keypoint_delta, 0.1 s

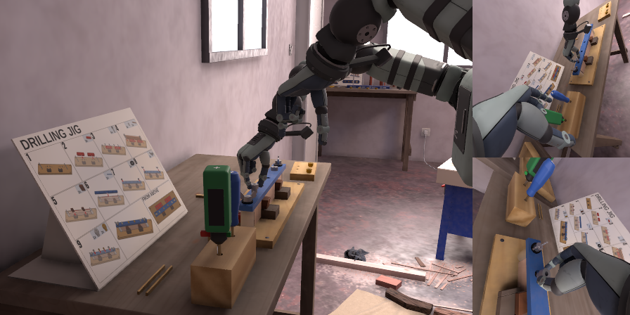R 41 325 1094, 1 100 0, -88 1 -48, 8, tips 13 24 104, 13 50 106, 6 38 53, -8 37 46. L 105 148 780, 0 100 1, 69 1 -72, 48, tips 13 2 105, 12 -80 106, 5 -36 62, -9 -34 55. Base. Camera 432, 0 23 97, 100 0 0

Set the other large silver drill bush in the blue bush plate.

R501500494490500502503499509t500512496i502487496m500500500r500500500 L500500500497500504503500497t500499500i500501500m500500500r500500500 B500500500
